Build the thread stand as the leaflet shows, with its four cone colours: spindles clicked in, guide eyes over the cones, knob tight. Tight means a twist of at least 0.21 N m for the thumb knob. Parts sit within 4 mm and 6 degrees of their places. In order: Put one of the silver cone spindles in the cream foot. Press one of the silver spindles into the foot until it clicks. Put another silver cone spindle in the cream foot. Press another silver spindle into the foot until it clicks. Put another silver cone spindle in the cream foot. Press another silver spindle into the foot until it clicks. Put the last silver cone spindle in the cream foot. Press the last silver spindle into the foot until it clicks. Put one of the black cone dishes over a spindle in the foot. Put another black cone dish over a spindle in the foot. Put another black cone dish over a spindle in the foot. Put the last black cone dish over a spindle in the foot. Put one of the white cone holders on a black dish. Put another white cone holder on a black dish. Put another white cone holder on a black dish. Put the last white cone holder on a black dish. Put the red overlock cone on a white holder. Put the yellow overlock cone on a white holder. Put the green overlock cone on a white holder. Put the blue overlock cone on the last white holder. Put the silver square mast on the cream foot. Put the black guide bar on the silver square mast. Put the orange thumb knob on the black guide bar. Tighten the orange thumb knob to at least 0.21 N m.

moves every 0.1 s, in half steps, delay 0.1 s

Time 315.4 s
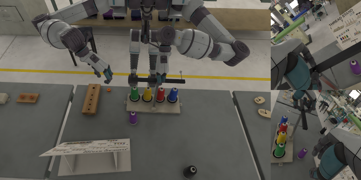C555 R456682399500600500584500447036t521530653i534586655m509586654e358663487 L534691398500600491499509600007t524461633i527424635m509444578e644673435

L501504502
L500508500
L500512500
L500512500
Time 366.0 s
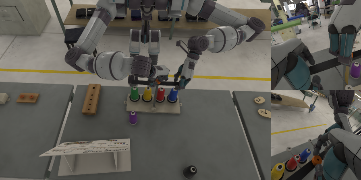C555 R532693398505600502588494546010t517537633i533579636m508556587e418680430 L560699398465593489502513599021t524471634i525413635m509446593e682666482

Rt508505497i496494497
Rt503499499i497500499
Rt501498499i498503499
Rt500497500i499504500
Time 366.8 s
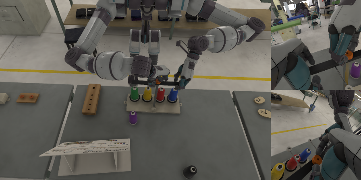C555 R532693398505600502589494546017t519533633i532584636m508556587e418680430 L560699398465593489502513599021t524471634i525413635m509446593e682666482

Rt491506500i508494500
Rt499507500i502493499
Rt504509499i496492498
Rt506509498i495491497
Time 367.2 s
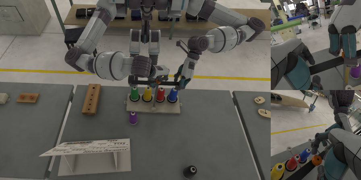C555 R532693397505600502588494546005t508540633i542575635m508556587e418680430 L560699398465593489502513599021t524471634i525413635m509446593e682666482

Rt506505499i495494498
Rt507503499i496495498
Rt508503498i495496497
Rt509503498i494496497
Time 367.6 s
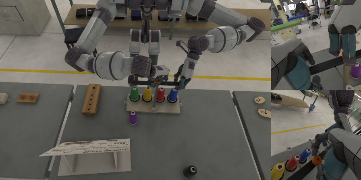C555 R532693398505600502589494546005t511540634i539575636m508556587e418680430 L560699398465593489502513599021t524471634i525413635m509446593e682666482

Rt509503498i493497497
Rt510504497i493496497
Rt510505497i494495497
Rt509505497i495494497
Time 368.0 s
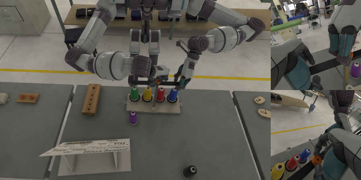C555 R532693398505600502588494546010t519537633i532579636m508556587e418680430 L560699398465593489502513599021t524471634i525413635m509446593e682666482

Ri496493497
Rt502498499i497501499
Rt500497499i499504499
Rt499497500i502504500
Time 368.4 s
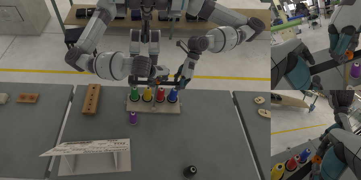C555 R532693397505600502588494546014t525534633i526581636m508556587e418680430 L560699398465593489502513599021t524471634i525413635m509446593e682666482

Rt494499500i506501500
Rt488501500i511498500
Rt485504500i514494500
Rt488505500i510493500
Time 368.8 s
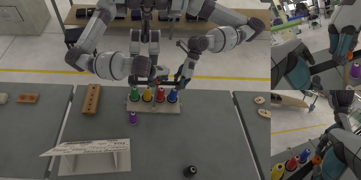C555 R532693398505600502589494546015t516533633i535583636m508556587e418680430 L560699398465593489502513599021t524471634i525413635m509446593e682666482

Rt495506500i504493499
Rt502508499i498493498
Rt506509499i495492498
Rt507506499
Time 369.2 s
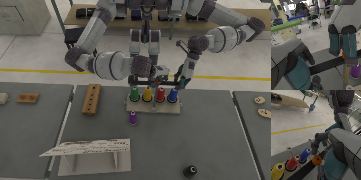C555 R532693397505600502589494546004t509541633i541574635m508556587e418680430 L560699398465593489502513599021t524471634i525413635m509446593e682666482

Rt506504499i496495498
Rt507503498i495496497
Rt508503498i494496497
Rt509503498i493497497
